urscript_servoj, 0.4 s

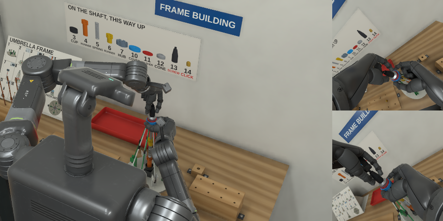R joints 31 9 -41 107 -3 -48 109, 547 74 281, 41 88 -26, 91 -42 0, 22, tips 15 21 124, 15 72 125, 6 45 62, -11 43 56, -22 42 51. L joints 103 29 -91 97 66 -80 70, 548 80 330, -2 0 -100, -100 0 2, 0, tips 2 -37 124, 28 -58 125, 7 -45 69, -10 -41 61, -21 -40 56. Torso joints 280. Base. Camera -572 -457 1247, 74 32 -59, 44 -90 6
servoj([0.5491, 0.1533, -0.7229, 1.8613, -0.0563, -0.8374, 1.8964]) # right
rq_move(196) # right
set_thumb([0.015, 0.021, 0.124]) # right
set_index([0.015, 0.072, 0.125]) # right
set_middle([0.006, 0.045, 0.062]) # right
set_ring([-0.011, 0.043, 0.056]) # right
set_little([-0.022, 0.042, 0.051]) # right
servoj([1.7916, 0.5143, -1.5800, 1.6988, 1.1459, -1.3965, 1.2220]) # left
rq_move(255) # left
set_thumb([0.002, -0.037, 0.124]) # left
set_index([0.028, -0.058, 0.125]) # left
set_middle([0.007, -0.045, 0.069]) # left
set_ring([-0.010, -0.041, 0.061]) # left
set_little([-0.021, -0.040, 0.056]) # left
set_torso([0.280])
set_base([0.000, 0.000, 0.0000])

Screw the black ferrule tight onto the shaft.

rq_move(235) # right
set_thumb([0.016, 0.035, 0.121]) # right
set_index([0.016, 0.058, 0.123]) # right
set_ring([-0.011, 0.043, 0.055]) # right
set_little([-0.021, 0.041, 0.052]) # right
servoj([1.7906, 0.5173, -1.5801, 1.7024, 1.1444, -1.3956, 1.2229]) # left
rq_move(223) # left
set_thumb([0.015, -0.028, 0.124]) # left
set_index([0.015, -0.067, 0.125]) # left
set_ring([-0.010, -0.041, 0.060]) # left
set_little([-0.022, -0.040, 0.055]) # left
set_base([0.000, 0.000, -0.0001])
